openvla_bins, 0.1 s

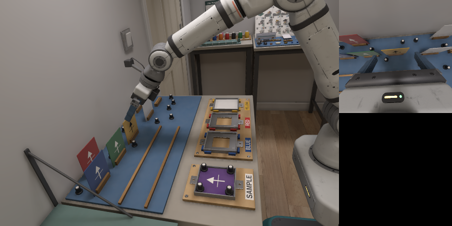R -122 -14 826, -44 69 57, 26 -51 82, 107. Base. Camera 506, -13 -86 -48

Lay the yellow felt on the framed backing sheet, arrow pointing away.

126 134 132 128 128 128 248 128 128 128
